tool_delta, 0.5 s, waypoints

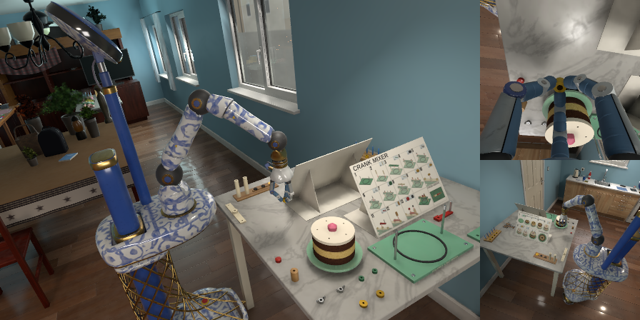R 73 695 1099, 1 100 0, 100 -1 5, 12, tips 0 -14 146, 12 7 146, -13 7 146. Base. Camera 876, -7 41 91, 99 16 0

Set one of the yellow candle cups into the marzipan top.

R365567496501500499488t500508496i491494495m507495496 B500500500
